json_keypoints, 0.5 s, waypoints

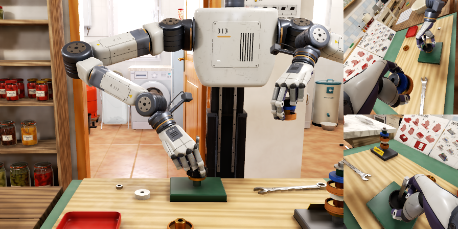R 441 -134 80, -18 39 -91, 91 41 0, 33, tips 15 12 124, 15 77 125, 6 43 70, -10 40 62, -21 39 57. L 408 106 235, 0 0 -100, -76 66 0, 51, tips 14 -13 124, 24 -79 126, 6 -79 126, -10 -43 56, -22 -42 51. Base. Camera 1378 -158 423, -98 -5 -20, -5 100 0
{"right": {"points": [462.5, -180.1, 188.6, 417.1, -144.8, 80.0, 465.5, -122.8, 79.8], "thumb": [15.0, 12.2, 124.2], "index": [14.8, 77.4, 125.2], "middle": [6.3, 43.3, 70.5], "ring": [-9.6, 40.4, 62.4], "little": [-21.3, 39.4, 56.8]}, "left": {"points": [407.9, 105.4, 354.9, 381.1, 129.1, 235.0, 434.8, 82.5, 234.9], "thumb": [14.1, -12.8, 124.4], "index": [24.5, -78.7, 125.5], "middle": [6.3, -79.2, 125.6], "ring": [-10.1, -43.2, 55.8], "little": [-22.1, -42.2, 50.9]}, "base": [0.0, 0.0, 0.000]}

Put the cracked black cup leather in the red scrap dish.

{"right": {"points": [462.6, -180.2, 259.2, 424.4, -141.7, 150.5, 458.5, -126.2, 150.5], "thumb": [16.0, 30.3, 122.3], "index": [17.1, 59.7, 122.2], "middle": [6.3, 43.4, 65.0], "ring": [-9.6, 40.9, 57.3], "little": [-20.9, 40.3, 52.9]}, "left": {"points": [407.6, 105.4, 355.8, 386.3, 124.3, 235.9, 429.0, 87.3, 235.8], "thumb": [17.1, -31.8, 121.4], "index": [23.5, -69.3, 124.4], "middle": [6.0, -70.2, 123.6], "ring": [-10.2, -43.5, 55.7], "little": [-21.8, -42.2, 50.8]}, "base": [0.0, 0.1, 0.000]}
